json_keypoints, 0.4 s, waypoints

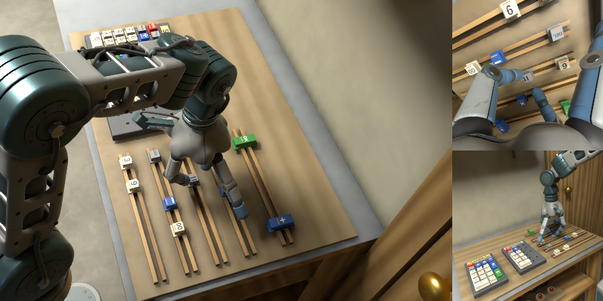R 483 175 59, 0 0 -100, 81 59 0, 30, tips 0 -25 158, 124 0 138, 0 24 157, -124 0 138. Camera 406 -336 865, 14 56 -82, 99 -10 10
{"arm": {"points": [483.4, 175.8, 179.0, 463.3, 160.7, 59.0, 503.5, 190.3, 58.9], "thumb": [0.0, -24.7, 157.9], "index": [124.1, 0.0, 138.1], "middle": [0.0, 24.3, 157.3], "ring": [-124.1, 0.0, 138.1]}}

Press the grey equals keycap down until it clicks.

{"arm": {"points": [481.1, 175.3, 177.8, 457.0, 168.0, 57.8, 505.4, 181.5, 57.8], "thumb": [0.0, -24.6, 157.9], "index": [124.6, 0.0, 138.2], "middle": [0.0, 24.1, 157.2], "ring": [-124.0, 0.0, 138.3]}}
